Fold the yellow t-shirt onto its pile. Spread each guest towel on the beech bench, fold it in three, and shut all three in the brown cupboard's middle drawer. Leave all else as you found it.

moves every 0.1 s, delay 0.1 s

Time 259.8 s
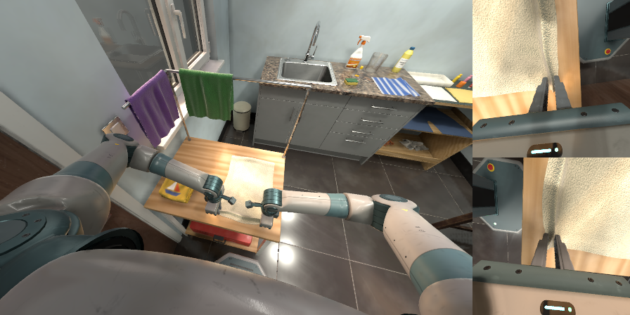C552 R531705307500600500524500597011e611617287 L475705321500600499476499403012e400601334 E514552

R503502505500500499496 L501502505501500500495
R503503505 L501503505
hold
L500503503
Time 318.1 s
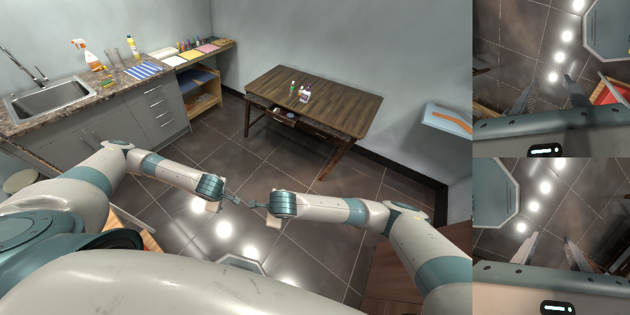C552 R535676309506597525523475594060e614618281 L482676322505597525477525406060e397605330 E514552

B506490468
B505492476
B503495484
B501498492
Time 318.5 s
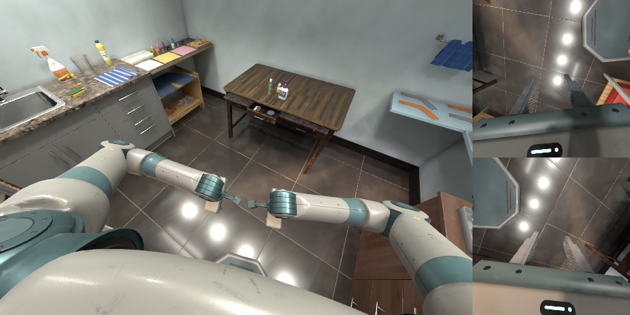C552 R535676309506597525523474594060e615618281 L482676322505597525477525406060e398605331 E514552

B501500496
B503502494
B505503488
B507504481
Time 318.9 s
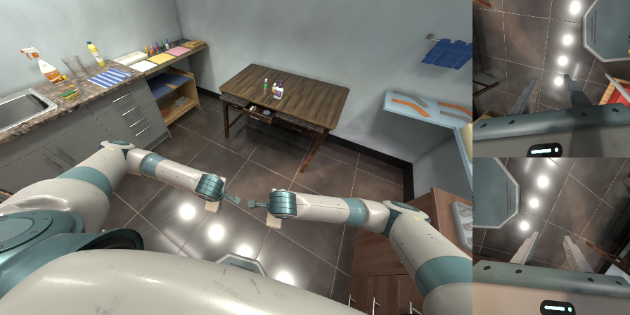C552 R536676310506597525523474594060e615618282 L482676323506597525477526406060e398605332 E514552

B509505475
B511507470
B513508465
B516509459
